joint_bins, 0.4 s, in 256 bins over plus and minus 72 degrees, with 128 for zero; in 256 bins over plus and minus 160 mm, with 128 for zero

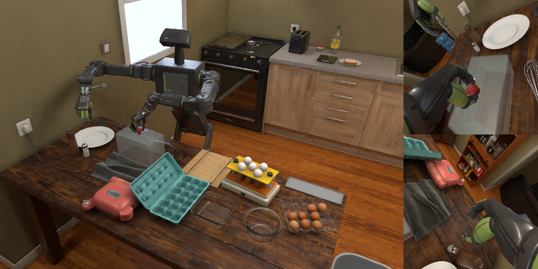R joints 104 71 -95 99 89 -61 12, 523 -350 1053, 0 0 -100, 95 30 0, 42, tips 15 18 125, 24 75 126, 7 75 126, -10 41 66, -22 40 59. L joints 89 13 -94 110 61 -58 45, 384 -119 957, 2 0 -100, -51 86 -1, 26, tips 15 -26 124, 23 -67 125, 6 -68 125, -10 -41 57, -22 -41 51. Torso joints 422. Base. Camera 1808 750 1910, -81 -27 -52, -32 95 1

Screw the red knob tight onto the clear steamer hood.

128 128 128 128 128 128 128 112 128 128 128 128 128 128 128 128 128 128 128 128 128 128 128 124 128 133 106 185 136 27 30 128 128 128 128 128 128 128 128 128 128 127 128 128 128 128 128 128 128 128
